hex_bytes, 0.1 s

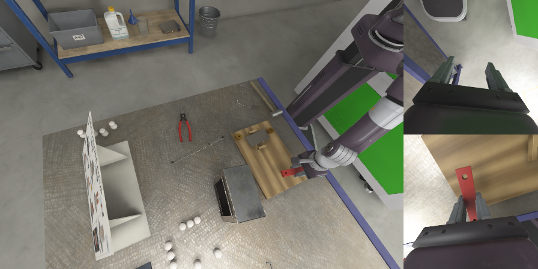R 467 671 179, -1 100 0, -20 0 98, 25. L 1092 540 247, 0 100 1, 95 0 -30, 73. Base. Camera 755, 8 89 44, 100 -9 0

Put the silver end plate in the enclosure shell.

79B87778681B8089ACFDC8048057FE8008008003A2800800800
